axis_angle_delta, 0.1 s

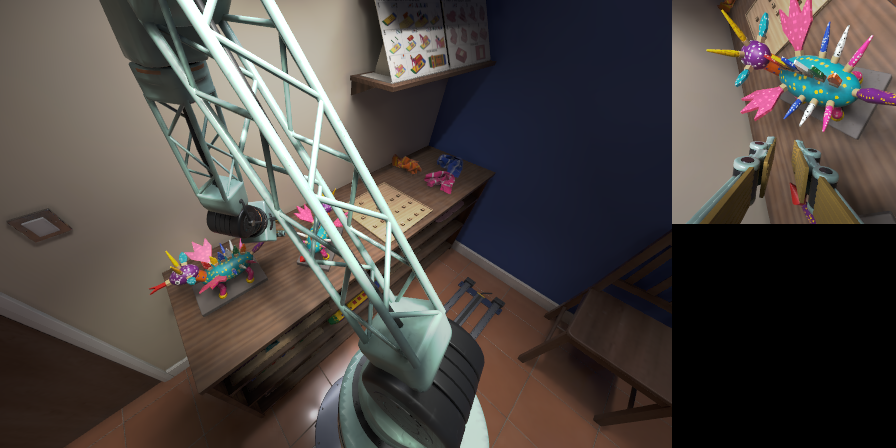R 664 -64 209, 45 -50 -74, -64 39 -66, 26. Camera 44 159 832, 56 -45 -70, -63 -78 0

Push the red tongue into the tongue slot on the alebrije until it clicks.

position: 4.3 -2.2 0.7; rotation: 0.77 -0.01 0.64 7.8
